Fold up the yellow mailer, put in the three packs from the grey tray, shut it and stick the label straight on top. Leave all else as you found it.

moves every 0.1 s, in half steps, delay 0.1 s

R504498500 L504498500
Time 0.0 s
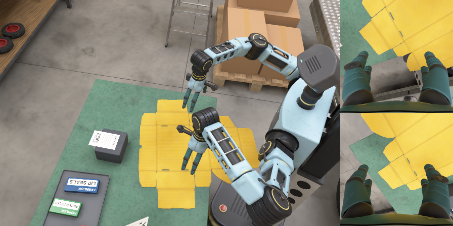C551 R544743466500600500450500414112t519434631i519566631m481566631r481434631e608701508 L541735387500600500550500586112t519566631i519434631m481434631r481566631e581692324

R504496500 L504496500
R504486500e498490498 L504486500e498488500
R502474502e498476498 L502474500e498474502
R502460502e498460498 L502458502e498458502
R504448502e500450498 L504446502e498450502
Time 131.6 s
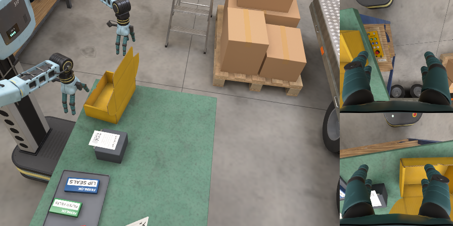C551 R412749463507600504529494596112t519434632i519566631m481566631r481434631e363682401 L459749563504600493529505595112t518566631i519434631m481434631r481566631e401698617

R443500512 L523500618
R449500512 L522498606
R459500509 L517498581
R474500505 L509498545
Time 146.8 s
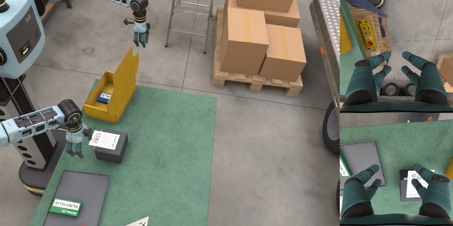C551 R427755404500600501521499598070t519457631i519543631m481543631r481457631e364681364 L479749567504600494523505597023t519520631i519481631m481481631r481520631e407693603

R476508369
R478508367498496500500
R476510367
R476510369498496500500
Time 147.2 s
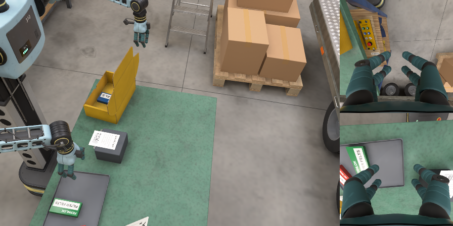C551 R424757382500600501519499598070t519457631i519543631m481543631r481457631e353679363 L479749567504600494523505597023t519520631i519481631m481481631r481520631e407693603

R478510371
R481518385
R484534407498498500500
R489538440
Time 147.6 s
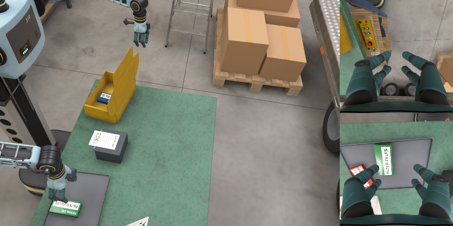C551 R420759360500600501517499599070t519457631i519543631m481543631r481457631e348678363 L479749567504600494523505597023t519520631i519481631m481481631r481520631e407693603

R493528470
hold
hold
R498498502
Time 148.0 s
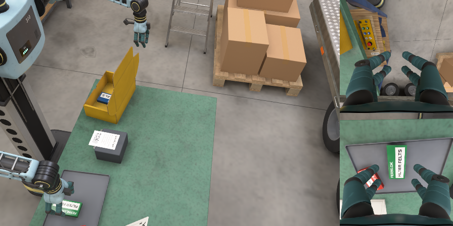C551 R419764352500600501516499599070t519457631i519543631m481543631r481457631e349679363 L479749567504600494523505597023t519520631i519481631m481481631r481520631e407693603

hold
hold
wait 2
R500498504
hold
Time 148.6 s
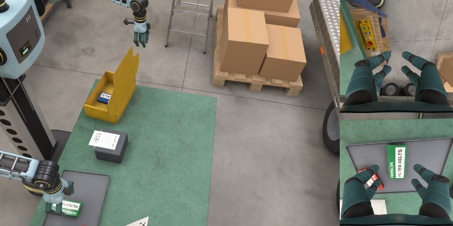C551 R419764352500600500516500599070t519457631i519543631m481543631r481457631e349679363 L479749567504600494523505597023t519520631i519481631m481481631r481520631e407693603

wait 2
R498500500
hold
R498504500
R498524502
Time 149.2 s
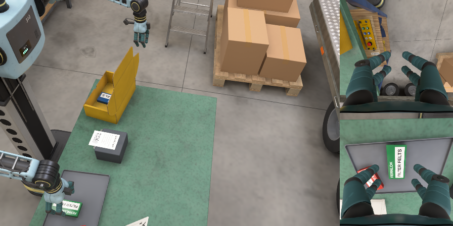C551 R419764352500600500516500599070t519457631i519543631m481543631r481457631e349679363 L479749567504600494523505597023t519520631i519481631m481481631r481520631e407693603

R498546502
R498564502
R498566502
R498558502
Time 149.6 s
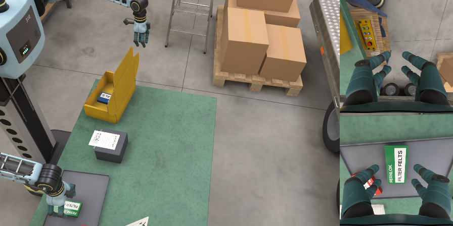C551 R419772353499600501516500599070t519457631i519543631m481543631r481457631e352681363 L479749567504600494523505597023t519520631i519481631m481481631r481520631e407693603

R498546502
R498528500
hold
hold
